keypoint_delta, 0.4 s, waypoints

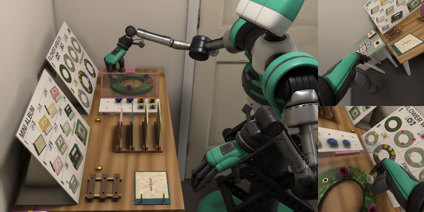R -176 867 1692, 0 100 -1, -75 -1 -67, 15, tips 16 25 124, 16 66 125, 7 45 63, -10 42 56, -22 42 51. L 176 718 816, 0 100 0, 99 0 11, 96, tips 15 12 123, 21 -106 124, 4 -106 125, -13 -107 122, -28 -104 102. Base. Camera 924, 2 52 86, 100 -3 0

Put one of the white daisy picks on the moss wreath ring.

R500507500488500490511500510t501511497i501489497m500500500r500500500l500500500 L500500500 B500500500
